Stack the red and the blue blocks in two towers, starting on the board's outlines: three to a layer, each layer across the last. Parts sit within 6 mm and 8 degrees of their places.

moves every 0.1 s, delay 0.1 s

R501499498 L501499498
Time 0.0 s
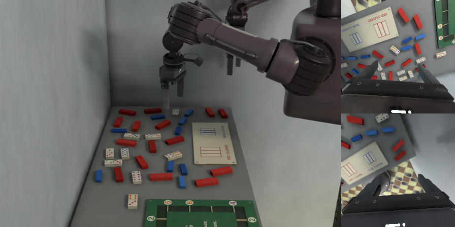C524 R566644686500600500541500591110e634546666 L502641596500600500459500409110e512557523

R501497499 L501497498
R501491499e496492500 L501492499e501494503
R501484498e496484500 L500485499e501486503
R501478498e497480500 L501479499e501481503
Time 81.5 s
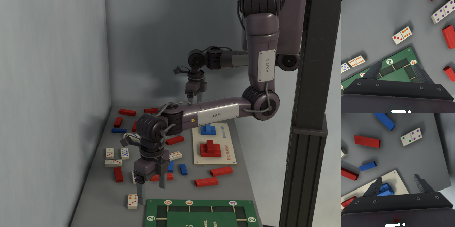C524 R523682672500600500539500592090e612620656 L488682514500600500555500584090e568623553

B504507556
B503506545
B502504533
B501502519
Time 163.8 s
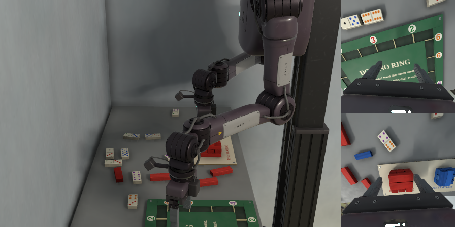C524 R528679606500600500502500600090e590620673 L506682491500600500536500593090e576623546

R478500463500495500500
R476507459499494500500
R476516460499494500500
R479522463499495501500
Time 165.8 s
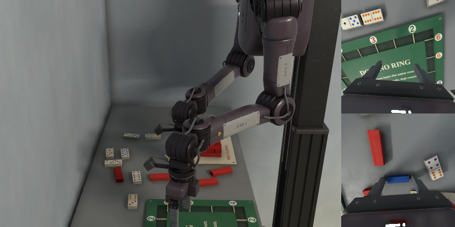C524 R511698578500600500489500599075e566623647 L506682491500600500536500593090e576624546

R501499500500500500460
R501499501500500500460
R501500501500500500490
R501500501500500500490
R501499501500500500490
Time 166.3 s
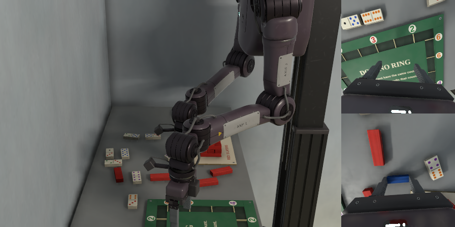C524 R511698578500600500489500599059e566623647 L506682491500600500536500593090e576624546

R501494501
R501485502500499500500
R503472507500497500500
R505462515500493500500
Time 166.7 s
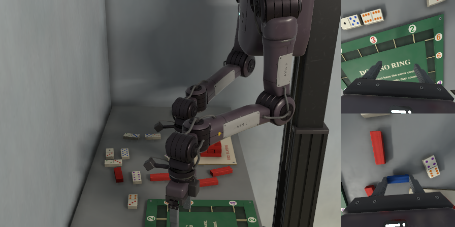C524 R511693578500600500488500599059e566623648 L506682491500600500536500593090e576624546

R510463529500485500500
R515470544500478500500
R519481555500473500500
R521491562501469500500
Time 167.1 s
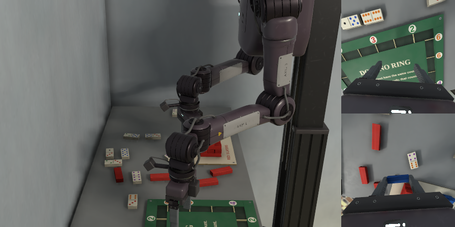C524 R517678596500600499457501590059e582623660 L506682491500600500536500593090e576624546

R521497564501468500500
R521501563501468500500
R521505563501467500500
R521509564500467500500
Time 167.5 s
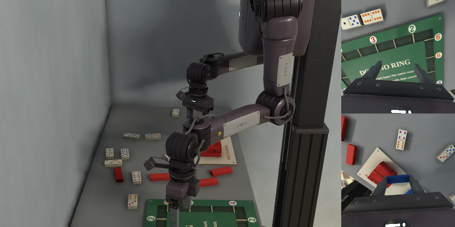C524 R527678624500600500419500558059e603617668 L506682491500600500536500593090e576624546

R521512563500469500500
R521513560501470500500
R518511552501473500500e514488511
R514509542501478500500e507491516
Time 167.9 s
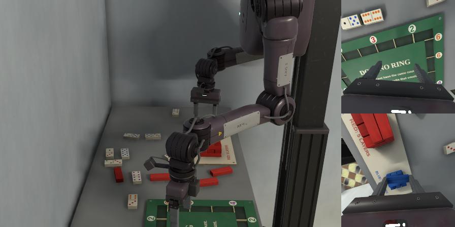C524 R535682647500600500402500521059e614611669 L506682491500600500536500593090e576624546

R509506527500487500500e503494513
R505503513500494500500e501497507
Re500499503
hold
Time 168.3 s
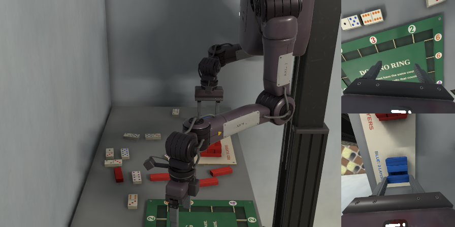C524 R538685657500600500400500503059e617608674 L506682491500600500536500593090e576624546

hold
R500500500500500500500
hold
hold
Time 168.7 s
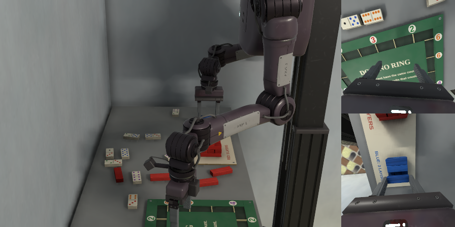C524 R538685657500600500400500503059e616608674 L506682491500600500536500593090e576624546

R501502500
R502505500
R501508499
R501509499
